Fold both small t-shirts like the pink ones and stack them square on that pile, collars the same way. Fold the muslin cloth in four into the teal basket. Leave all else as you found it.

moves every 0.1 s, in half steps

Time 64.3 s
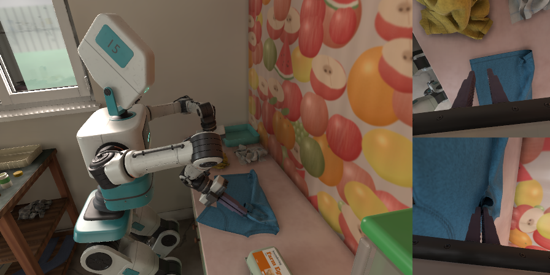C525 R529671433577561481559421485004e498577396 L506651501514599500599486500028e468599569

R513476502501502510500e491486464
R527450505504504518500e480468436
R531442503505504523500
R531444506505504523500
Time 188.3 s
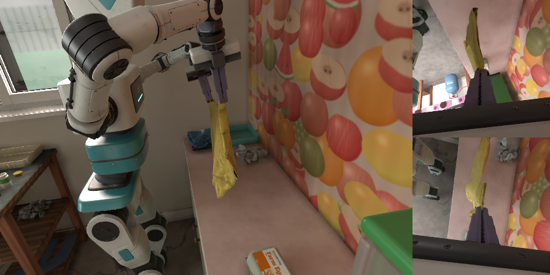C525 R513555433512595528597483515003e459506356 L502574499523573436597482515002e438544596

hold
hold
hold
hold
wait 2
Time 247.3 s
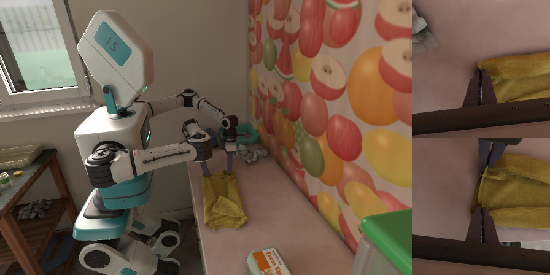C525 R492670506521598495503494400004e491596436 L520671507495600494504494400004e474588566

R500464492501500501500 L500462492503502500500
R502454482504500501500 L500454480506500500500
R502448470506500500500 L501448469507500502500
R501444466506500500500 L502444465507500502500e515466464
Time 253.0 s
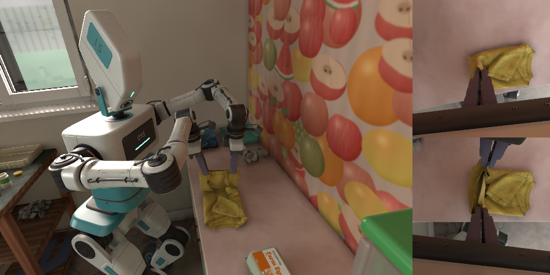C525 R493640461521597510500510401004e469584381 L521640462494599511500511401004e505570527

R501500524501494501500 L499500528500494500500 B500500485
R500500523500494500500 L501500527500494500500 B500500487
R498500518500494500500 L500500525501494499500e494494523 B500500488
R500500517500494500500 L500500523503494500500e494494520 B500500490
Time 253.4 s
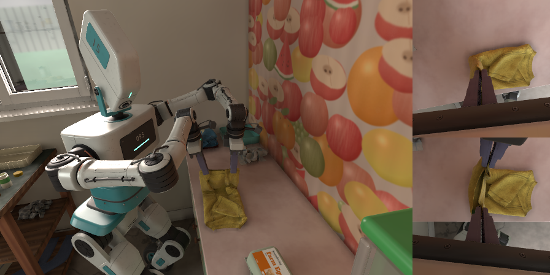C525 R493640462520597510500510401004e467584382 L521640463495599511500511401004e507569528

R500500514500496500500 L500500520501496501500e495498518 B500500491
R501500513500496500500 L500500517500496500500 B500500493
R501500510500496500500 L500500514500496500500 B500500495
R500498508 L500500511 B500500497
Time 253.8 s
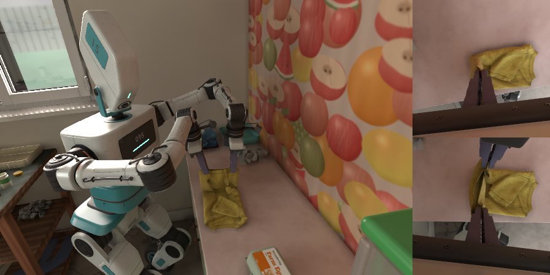C525 R493640463520598510501510401004e466584383 L521640464494599511502511401004e508569530

R498500507500498500500 L500500508500498500500
R500500506 L500500508
R501500504
R500500503501498499500 L500500503
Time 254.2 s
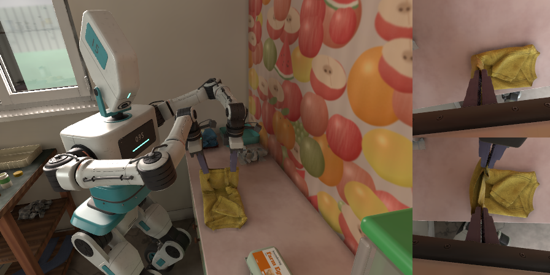C525 R493640464520598510502510401004e466584384 L521640465494599511502511401004e508569531

hold
R500500500500500500500
hold
hold
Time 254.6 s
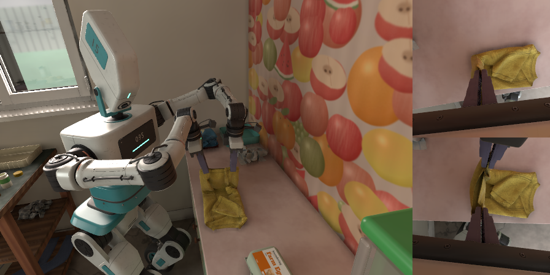C525 R493640464520597511503510401004e466584384 L521640465494599511502511401004e508569531

hold
hold
R501506469504498499500 L502506470503498500500
R501510438508496500500 L504512441508496500500
R501512424510496502500 L504512427510496499500
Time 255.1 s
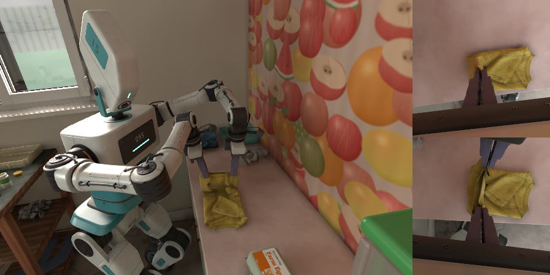C525 R493641455520597515504514401004e463586376 L522642457493599515504515401004e509570523

R501514429508496500500 L506514431507496499500
R501522443508498500500 L504520443506496500500e500506425
R504530452507500502500 L502530453506498500500
R504532458504500501500 L504532458504500499500
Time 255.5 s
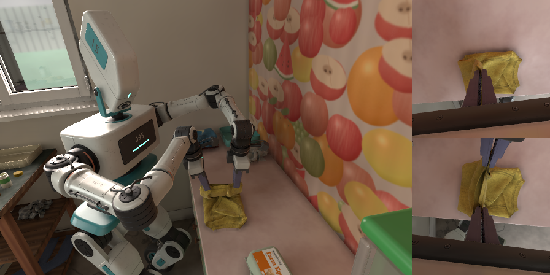C525 R494647443519596521506520402004e456592360 L522647445493598520506520402004e510572506

R502532459504500501500 L505532459504500499500
R502532459506500500500 L502532459506500500500
R502532459506500500500 L502534459507500499500
R502536465 L502536465
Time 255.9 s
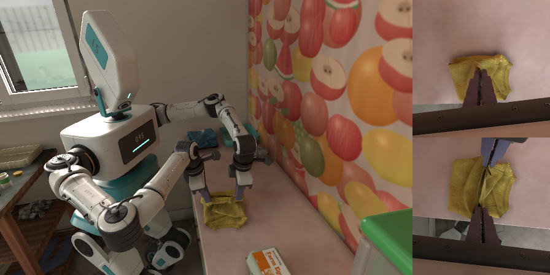C525 R494654434519595525506524403004e449598352 L523655436493597524506525403004e508577492

R502540470503500500500 L502538470501500499500
R502540473 L502540473
R500540475503500500500 L503540475503502500500
R502536482 L502536482e489520469
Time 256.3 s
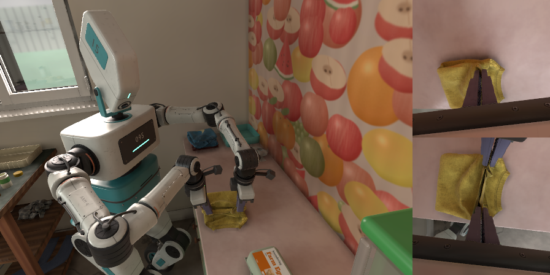C525 R495663428519595527506526404004e443604347 L523663430493596526505526404004e506584484

R502530487 L500530489500500500500e493510484
R500526492 L500526492
R500524494 L502524493
R501514496 L501516496
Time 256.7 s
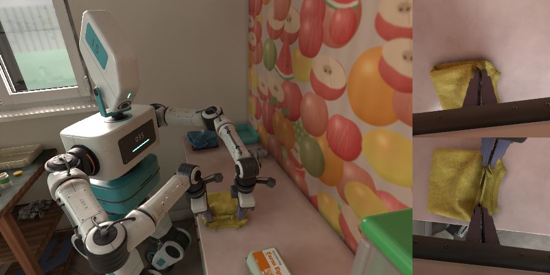C525 R495669427519595527506526404004e441607346 L524669428493596526506526404004e505587480

hold
hold
hold
hold
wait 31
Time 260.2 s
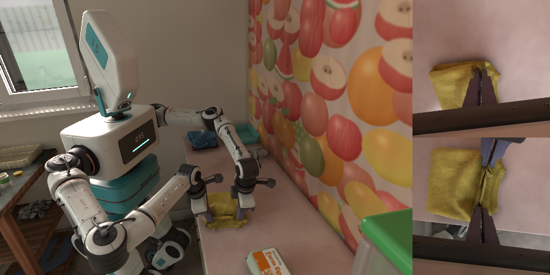C525 R495669426519595526506526404004e441607346 L524669428493596526506526404004e505588480

L500500489496500499522
L502500479493500498540
L502500476493500498540
L502502476494500500540
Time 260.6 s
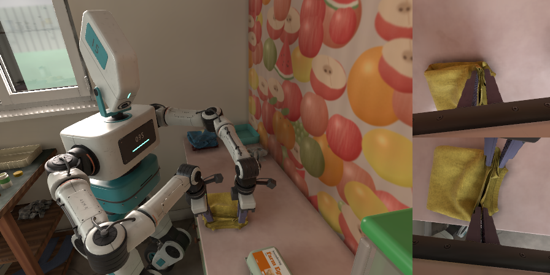C525 R495669426519595526506526404004e441607346 L524669424494598521506522403027e504588480

L502502484497500500532
hold
L500506500
L500510500
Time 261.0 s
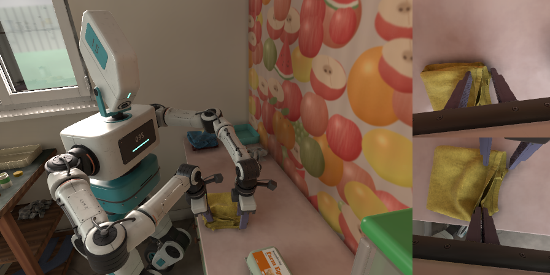C525 R495669426519595526506526404004e441607346 L524670423494598520506521402048e504589478

L500512500
L500512500
hold
L500502500
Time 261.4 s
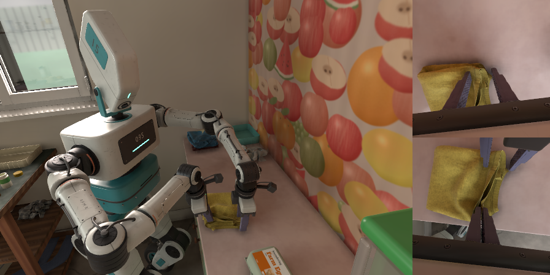C525 R495669426519595526506526404004e441607346 L524672423494598521506521402048e504590478

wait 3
L500502500
L501504501
hold
L500502500
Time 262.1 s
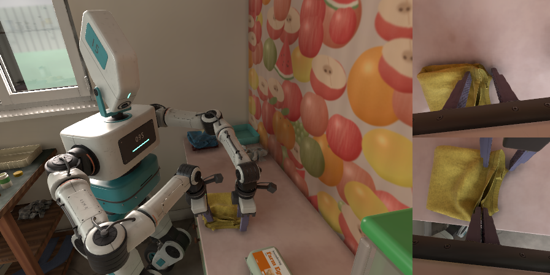C525 R495669426519595526506526404004e441607346 L524672423494598521506521402048e504590478

L499504499
hold
L500504500
hold
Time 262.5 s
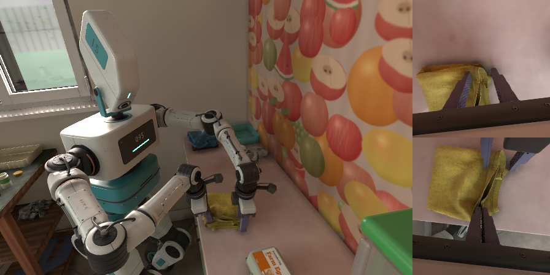C525 R495669426519595526506526404004e441607346 L524673423494598521506521402048e504591478

hold
L500504503500500500494
hold
L500506506500500500490
L500506508501500501490
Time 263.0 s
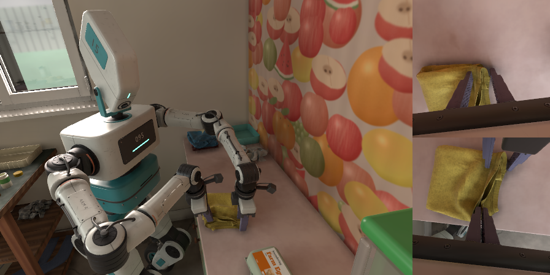C525 R495669426519595526506526404004e441607345 L524673423494598520506520402038e504591479

L500504508501500501493
L498504510
L498504510500500500490
L498506510
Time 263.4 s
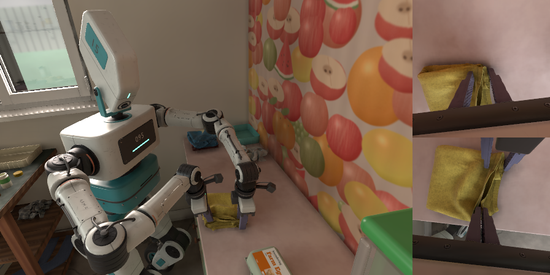C525 R495669426519595526506526404004e441607346 L524674425494598520506520402029e505590480

L500504506500500500491
L500504508
L500506508501500501490
L500506514501500501490
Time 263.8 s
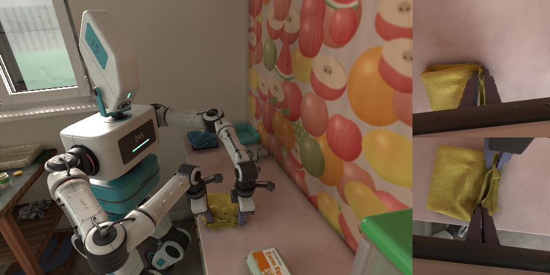C525 R495669426519595526506526404004e441607346 L524673426494598520506521402012e506590482

L498506513500500500494
L500506508500500500494
hold
L500506503
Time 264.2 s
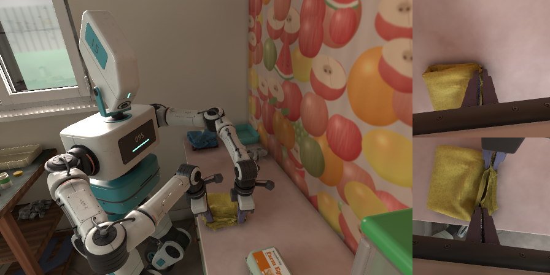C525 R495669426519595526506526404004e441607345 L524673427494598520506521402006e506590483

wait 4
R500498497499500499508
R500496492499500499521
R500494489497500500500
R502492490497500500529
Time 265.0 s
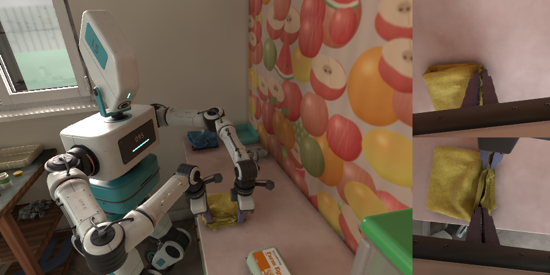C525 R495668425520595525506524403009e441606345 L524673427494598520506521402006e506590483

R500480494
R499466496499500501511
R499462496497500500500
R499466499497500500500
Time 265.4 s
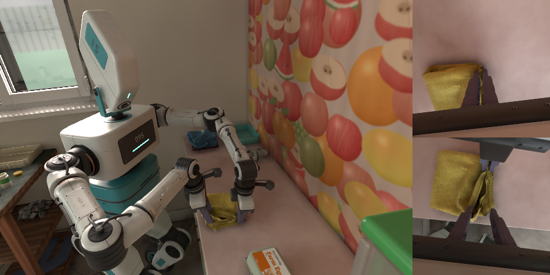C525 R495661424520595524506523403042e441603344 L524673427494598520506521402006e506590483

R496482510497500500500
R492504524497500500500
R495522518497500500500
R499532504499500501503
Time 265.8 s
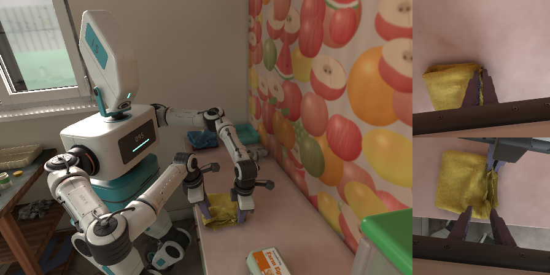C525 R493661427520596521506521402042e444602347 L524673427494598520506521402006e506590483

R500534500
R500532497
R499524490
R502518482
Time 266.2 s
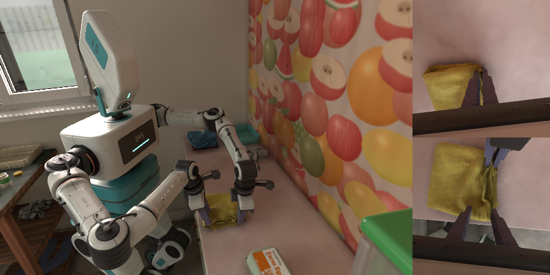C525 R493668426519596521506521402045e443606346 L524673427494598520506521402006e506590483

R502514479
R502512479500500500497
R502512487500500500496
R501512496
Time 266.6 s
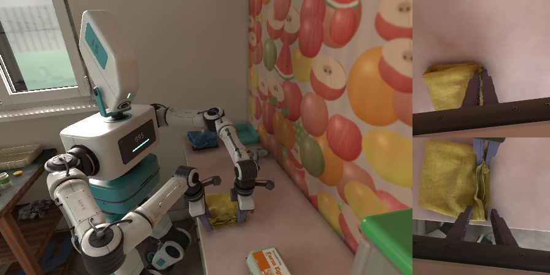C525 R494670422520596522506521402040e440607344 L524673427494598520506521402006e506590483

R500508500500500500504
R500504500
hold
hold
